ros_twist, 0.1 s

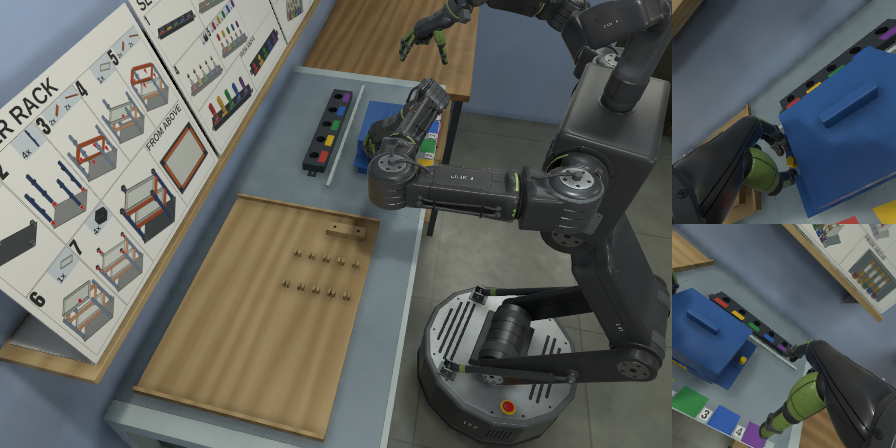R 506 -281 1042, 0 1 -100, 96 28 0, 96, tips 15 -12 123, 24 106 124, 7 106 125, -10 41 66, -22 39 60. L 481 23 926, -1 -1 -100, -96 -29 2, 26, tips 15 -26 124, 24 -67 125, 6 -67 125, -10 -41 66, -21 -40 59. Base. Camera 112 955 1778, 32 -58 -75, -88 -48 0

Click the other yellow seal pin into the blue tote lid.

right_twist: {linear: {x: 0.000, y: 0.000, z: 0.000}, angular: {x: 0.00, y: 0.00, z: 0.00}}
right_gripper: {position: 0.096}
right_thumb: {thumb_x: 0.000, thumb_y: 0.000, thumb_z: 0.000}
right_index: {index_x: 0.000, index_y: 0.000, index_z: 0.000}
right_middle: {middle_x: 0.000, middle_y: 0.000, middle_z: 0.000}
right_ring: {ring_x: 0.000, ring_y: 0.000, ring_z: 0.000}
right_little: {little_x: 0.000, little_y: 0.000, little_z: 0.000}
left_twist: {linear: {x: 0.005, y: 0.002, z: -0.030}, angular: {x: 0.00, y: 0.00, z: 0.00}}
left_gripper: {position: 0.026}
left_thumb: {thumb_x: 0.000, thumb_y: 0.000, thumb_z: 0.000}
left_index: {index_x: 0.000, index_y: 0.000, index_z: 0.000}
left_middle: {middle_x: 0.000, middle_y: 0.000, middle_z: 0.000}
left_ring: {ring_x: 0.000, ring_y: 0.000, ring_z: 0.000}
left_little: {little_x: -0.002, little_y: 0.010, little_z: 0.006}
cmd_vel: {linear: {x: 0.000, y: 0.000}, angular: {z: 0.00}}
